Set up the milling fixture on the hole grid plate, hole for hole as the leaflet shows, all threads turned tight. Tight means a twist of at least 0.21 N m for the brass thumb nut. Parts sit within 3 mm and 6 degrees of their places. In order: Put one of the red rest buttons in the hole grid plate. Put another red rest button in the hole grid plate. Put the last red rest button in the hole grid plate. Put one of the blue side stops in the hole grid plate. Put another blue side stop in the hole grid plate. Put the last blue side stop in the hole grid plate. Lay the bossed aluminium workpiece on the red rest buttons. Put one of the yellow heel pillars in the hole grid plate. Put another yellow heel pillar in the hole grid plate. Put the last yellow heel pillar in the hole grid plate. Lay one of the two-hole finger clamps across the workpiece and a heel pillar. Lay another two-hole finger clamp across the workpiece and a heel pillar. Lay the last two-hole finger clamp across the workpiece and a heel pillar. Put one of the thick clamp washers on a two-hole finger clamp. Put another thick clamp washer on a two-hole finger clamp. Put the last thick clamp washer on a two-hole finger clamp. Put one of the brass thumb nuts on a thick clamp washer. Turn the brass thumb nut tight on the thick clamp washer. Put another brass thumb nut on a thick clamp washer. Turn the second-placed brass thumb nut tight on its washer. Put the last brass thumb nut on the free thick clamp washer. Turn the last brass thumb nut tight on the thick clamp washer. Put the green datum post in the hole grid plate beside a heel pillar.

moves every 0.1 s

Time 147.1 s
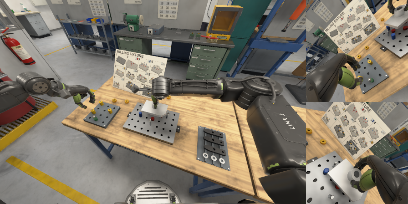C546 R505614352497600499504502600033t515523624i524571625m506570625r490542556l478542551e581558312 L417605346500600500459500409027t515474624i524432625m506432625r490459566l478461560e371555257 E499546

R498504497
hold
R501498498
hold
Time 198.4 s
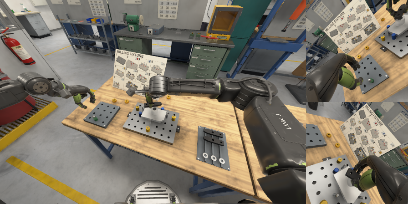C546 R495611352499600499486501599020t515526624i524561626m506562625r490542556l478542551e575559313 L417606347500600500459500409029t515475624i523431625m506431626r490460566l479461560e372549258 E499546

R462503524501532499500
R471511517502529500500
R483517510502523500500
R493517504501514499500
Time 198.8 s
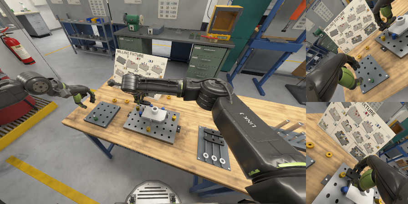C546 R482616360499600500528500596020t515526624i524561626m506562625r490542556l478542551e550563315 L418605347501600500459500409029t515475624i523431625m506431626r490460566l479461560e372549258 E499546

R499514501500507499500
R502510499
R502506499501500500500
hold
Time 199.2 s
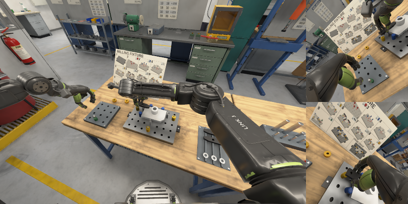C546 R481621361500600500534500594020t515526624i524561626m506562625r490542556l478542551e547566314 L418605347500600500459500409029t515475624i523431625m506431626r490460566l479461560e372549258 E499546

R501499499
hold
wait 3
R502498499
R503498498
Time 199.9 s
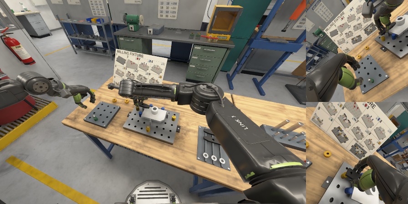C546 R481622361500600500534500594020t515526624i524561626m506562625r490542556l478542551e547566314 L418605347500600500459500409029t515475624i523431625m506431626r490460566l479461560e372549258 E499546

hold
hold
R501498499
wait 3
R501498499
R501499500499499499500
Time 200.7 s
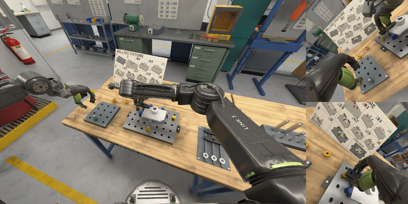C546 R481622361500600500533500594020t515526624i524561626m506562625r490542556l478542551e547566314 L418605347500600500459500409029t515475624i523431625m506431626r490460566l479461560e372549258 E499546

R500500501
R500500501499499499500
R500500500
R500501499500500499500
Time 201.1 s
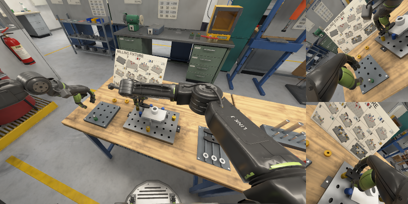C546 R481623362502600499532501595020t515526624i524561626m506562625r490542556l478542551e546566314 L418605347500600500459500409029t515475624i523431625m506431626r490460566l479461560e372549258 E499546

R501502499e497498499
hold
R501500499
R501501499
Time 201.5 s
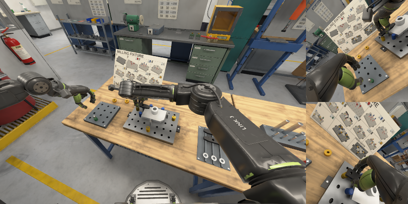C546 R481624362502600499532500595020t515526624i524561626m506562625r490542556l478542551e545566314 L418606347500600500459500409029t515475624i523431625m506431626r490460566l479461560e372549258 E499546

R501501499
R501502499
R501503499
R501503499
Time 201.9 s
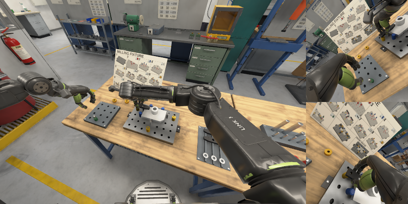C546 R481626362502600499532500595020t515526624i524561626m506562625r490542556l478542551e545567314 L418606347500600500459500409029t515475624i523431625m506431626r490460566l479461560e372549258 E499546

R502502498e500510498
R502502498e499512498
R501503499
R501503499
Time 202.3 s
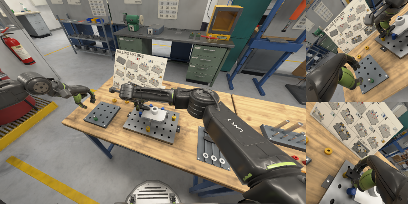C546 R481628362502600499532500595020t515526624i524561626m506562625r490542556l478542551e545571313 L418606347500600500459500409029t515475624i523431625m506431626r490460566l479461560e372549258 E499546

R501503499
R501503499t502525492m500487494r500501499
R501502499
hold
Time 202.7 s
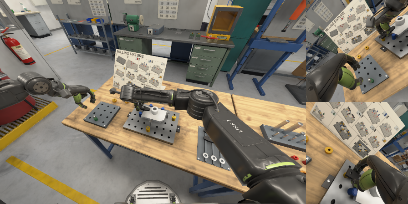C546 R481630362502600499532500595020t515526624i524561626m507562625r490543556l478542551e545572313 L418606347500600500459500409029t515475624i523431625m506431626r490460566l479461560e372549258 E499546

hold
R501499498t502519495i498490497m499491496
Rt500507499i499496499m500497499
Rt500499500i500501500m500501500
Rt500497500i500503500m500503500
Rt500495500i500505500m500505500
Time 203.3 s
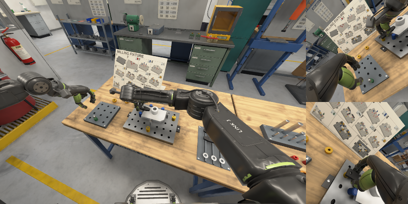C546 R481630362502600499532500595024t515524624i524564626m506564625r490543556l478542551e545572313 L418606347500600500459500409029t515475624i523431625m506431626r490460566l479461560e372549258 E499546

Ri500509499m500507500r500499504l501498503
Rt500499500i500506499l500499503
Rt500502500m500503500r500498507l501498505
R502497499i500499500r500499504l500499503
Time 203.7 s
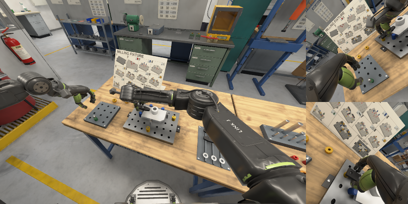C546 R481630362502600499532500595034t515522624i524571625m507570625r490541560l478541554e545572313 L418606347500600500459500409029t515475624i523431625m506431626r490460566l479461560e372549258 E499546

R502490499501500502500t500502500i500499500r500500502
R503481499501499503500r500500502l500500502
R512478497501496502500
R523479496500493500500r500500502
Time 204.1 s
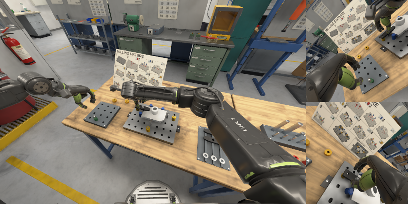C546 R483623361500600500530500595031t515523624i524570625m507570625r490541563l478540557e550569314 L418606347500600500459500409029t515475624i523431625m506431626r490460566l479461560e372549258 E499546

R536481495500492500500r500500502l500500502
R546484494500491500500r500500502e553490499
R552487493500491500500l501500501e558491494
R554490492500490500500e557493489
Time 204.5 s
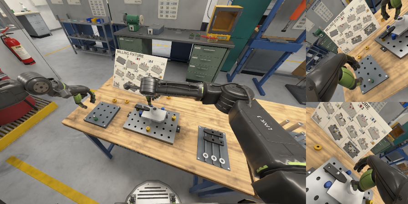C546 R501617359500600501517499599031t515523624i524570625m507570625r490541566l478540559e573565313 L418606347500600500459500409029t515475624i523431625m506431626r490460566l479461560e372549258 E499546

R554491492499488500500l501499501e558494483
R555491492499487500500e558495477
R555492492500486500500e558493471
R555492492500486500500
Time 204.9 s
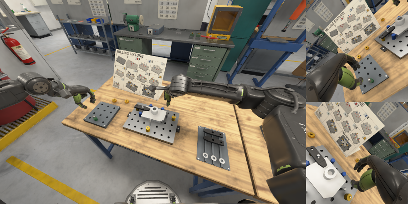C546 R525613356500600501497499600031t515523624i524570625m507570625r490540566l479539560e599562303 L417606347500600500459500409029t515475624i523431625m506431626r490460566l479461560e371549258 E499546

R555492492499486500500
R555491493499486500500
R555492492500486500500
R555492492500487500500
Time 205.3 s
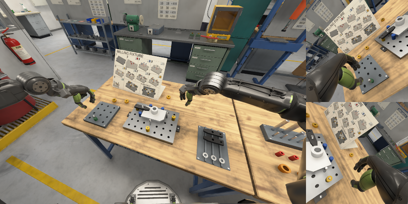C546 R549609353499600500476499597031t515523624i524570625m507570625r490540566l479539560e619560285 L417605347500600500459500409029t515475624i523431625m506431626r490460566l479461560e371549258 E499546

R555492492500488499500e528491459
R554492493500489499500
R547493493499491500500
R539494494499494500500
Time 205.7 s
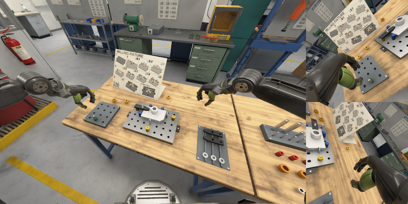C546 R571606350500600500461500592031t515523624i524570625m507570625r490540566l479539560e629558268 L417605347500600500459500409029t515475624i523431625m506431626r490460566l479461560e371549258 E499546

R529495496500496500500
R520497497
R512498497500499500500
R507498498500499500500
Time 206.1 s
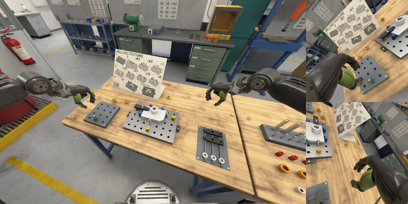C546 R581605349499600500457500590031t515523624i524570625m507570625r490540566l479539560e631558262 L417605347500600500459500409029t515475624i523431625m506431626r490460566l479461560e371549258 E499546

R503498498
hold
R500499499
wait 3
R499499499
